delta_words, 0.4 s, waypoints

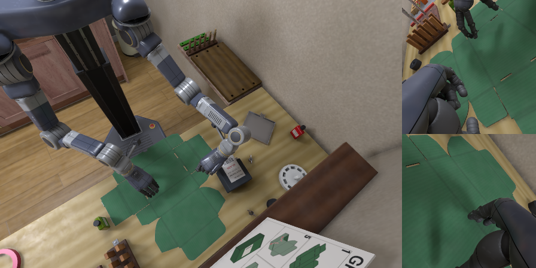R -173 907 183, -1 100 0, 84 1 -54, 96, tips 15 -10 123, 21 99 126, 4 104 125, -12 105 122, -28 103 103. L 89 852 245, -1 100 0, 80 0 60, 20, tips 16 -22 106, 17 -71 107, 6 -44 74, -10 -40 66, -21 -39 59. Base. Camera 953, 7 90 42, 100 -7 0

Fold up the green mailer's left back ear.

R down 17 tipaway 0 close 1t500500500i500504498m500500500r500501500l500500500 L left 1 down 20 open 1t500501500i500498500m500500500r500500501l500500500 B500500500
